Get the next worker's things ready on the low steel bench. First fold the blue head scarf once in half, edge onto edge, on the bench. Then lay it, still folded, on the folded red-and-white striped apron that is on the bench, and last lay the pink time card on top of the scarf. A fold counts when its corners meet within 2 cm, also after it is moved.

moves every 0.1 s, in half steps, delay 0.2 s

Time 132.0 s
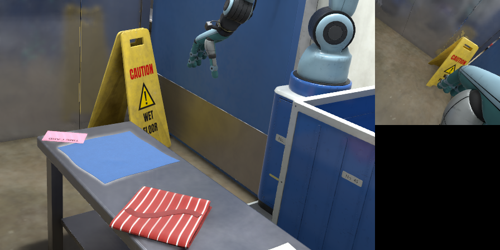C522 R524616668500600500442500582114t518487647i525624648m505625649r485625645l467623622e589460642

hold
R498500499
R492500494499498502500
R482500488495498504500
R468500476493496507500
R454502464489494509500e482504498
R440504449485490511500e475506495
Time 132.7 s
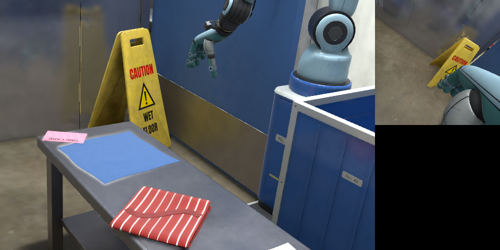C522 R522616667499600499442500581114t518487647i525624648m505625649r485625645l467623622e589460642

R428504439481488514500e468508493
R419506423477486513500e467512492
R414506410472484512500e465514488
R413506394469484510500e461518486
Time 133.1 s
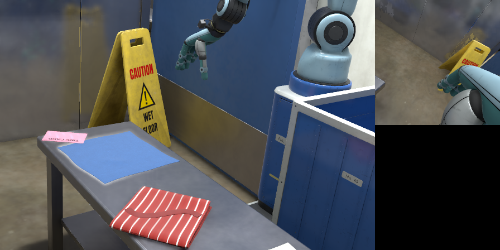C522 R512617659493599491437503578114t518487647i525624648m505625649r485625645l467623622e585461641

R415508384466482508500e458520483
R420510373463482504500e456522479
R427514365464482500500e454526476
R436516359464482492500e453528473
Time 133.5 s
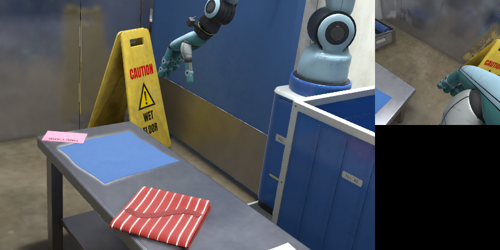C522 R498618641490596474430512571114t518487647i525624648m505625649r485625645l467623622e579463639

R448520356466482486500e451532469
R461524359469484481500
R472528367475486476500e453538463
R481532376483488472500e455540460
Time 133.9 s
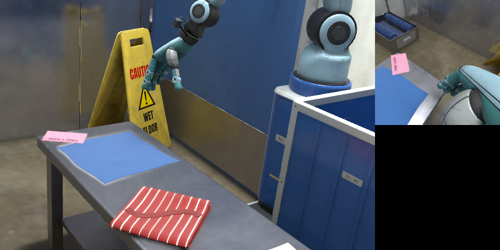C522 R488621616499589454424529559114t518487647i525624648m505625649r485625645l467623622e568468633

R487534387490490469500e456542455
R490538401500494468500e458546452
R494540416507496468500e459546450
R491542431516500472500e457546446
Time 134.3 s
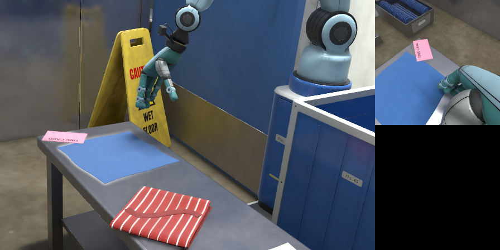C522 R487627597516584449427545552114t518487647i525624648m505625649r485625645l467623622e560474626

R488542446523502477500e460546446
R482540459530506481500
R474536470534508489500
R464530478537510496500
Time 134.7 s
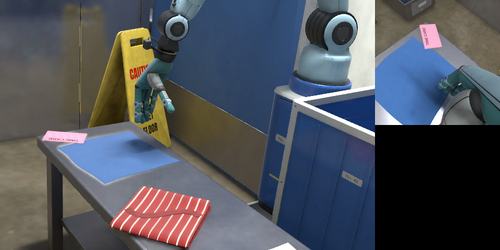C522 R486634587528586457435550557114t518487647i525624648m505625649r485625645l467623622e554482618

R458524483538510504500
R451516486538512509500
R446510487536512515500
R443504488532512520500
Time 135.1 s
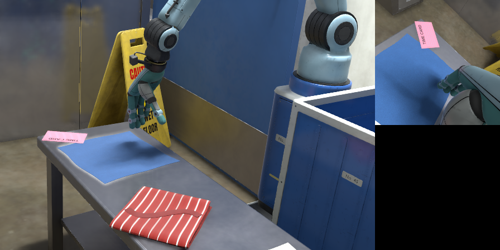C522 R480638585527593474439537570114t518487647i525624648m505625649r485625645l467623622e549489609

R444500486530510523500
R446494487526508525500
R448492484524506526500
R454490486520506524500e492522466
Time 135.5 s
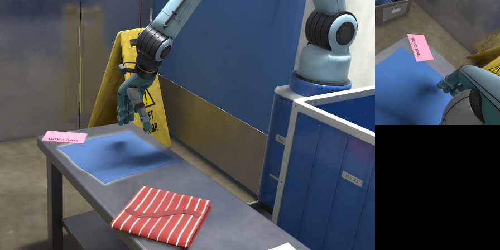C522 R472639584517598488440520577114t518487647i525624648m505625649r485625645l467623622e547494604

R461490486517506521500
R469490489512504518500
R476492489508502513500
R486494493504502508500
